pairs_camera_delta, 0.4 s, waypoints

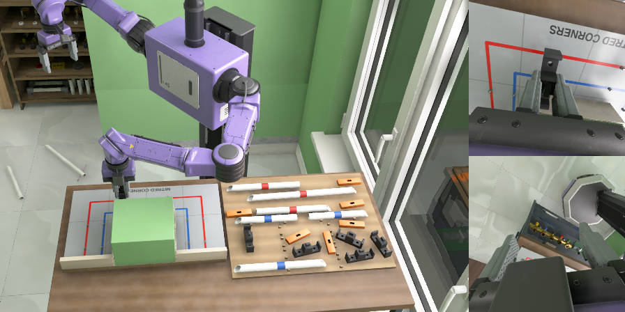R -573 -310 1763, -4 72 69, 67 -49 56, 94. L -354 115 1689, -4 72 69, 99 -5 10, 21. Base. Camera 1349, 4 -72 -69

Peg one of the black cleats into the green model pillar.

R: position x=+0 y=+0 z=+0 | L: position x=-1 y=+14 z=+13 rotation rx=-0.1 ry=-0.1 rz=+0.1 grip=-21
